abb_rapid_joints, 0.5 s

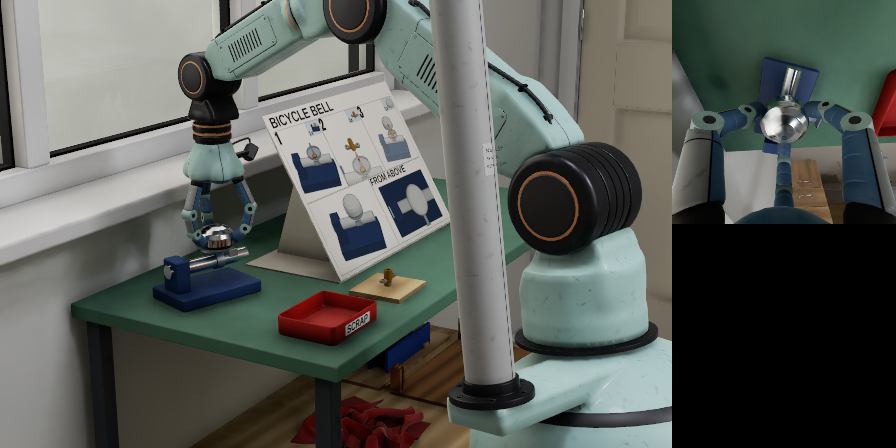R joints -9 42 66 -2 62 -156, 599 100 101, 0 0 -100, -97 25 0, 51, tips 0 -33 146, 29 17 146, -29 17 146. Torso joints 231. Camera -856 997 612, 76 -59 -28, -62 -79 -1
MoveAbsJ [-9.3,41.7,66.0,-1.8,62.4,-155.8], vmax, fine, tool0;
g_MoveTo 51.1;
Set_thumb [0.0,-33.5,146.3];
Set_index [29.0,16.9,146.4];
Set_middle [-29.2,16.8,146.4];
Set_torso [230.6];

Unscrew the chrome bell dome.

MoveAbsJ [-9.3,41.6,65.8,-1.8,62.9,-159.1], vmax, fine, tool0;
g_MoveTo 49.3;
Set_thumb [0.0,-35.0,146.4];
Set_index [30.0,17.1,146.6];
Set_middle [-29.8,17.4,146.5];
